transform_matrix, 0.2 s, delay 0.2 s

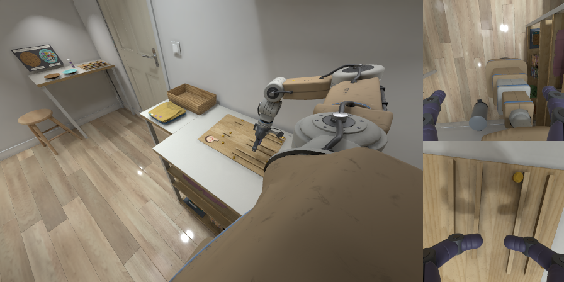R 206 -589 48, 0 0 -100, -10 99 0, 25, tips 0 -21 131, 0 20 131. L 384 142 410, 0 0 -100, 0 -100 0, 126, tips 0 75 146, 0 -74 147. Base. Head -50 45. Camera 71 -66 584, 45 -54 -71, -77 -64 0
right matrix: -0.994 -0.105 0.000 0.206 -0.105 0.994 0.004 -0.589 0.000 0.004 -1.000 0.048; gripper: 0.025; thumb: 0.000 -0.021 0.131; index: 0.000 0.020 0.131
left matrix: 1.000 0.000 -0.001 0.384 0.000 -1.000 0.002 0.142 -0.001 -0.002 -1.000 0.410; gripper: 0.126; thumb: 0.000 0.075 0.146; index: 0.000 -0.074 0.147
base: 0.000 0.000 0.000
head: -0.874 0.785

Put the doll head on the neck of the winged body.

right matrix: -0.955 -0.296 -0.002 0.302 -0.296 0.955 0.004 -0.561 0.001 0.004 -1.000 0.048; gripper: 0.024; index: 0.000 0.019 0.131
left matrix: 1.000 0.000 -0.001 0.385 0.000 -1.000 0.001 0.142 -0.001 -0.001 -1.000 0.410
head: -0.871 0.785
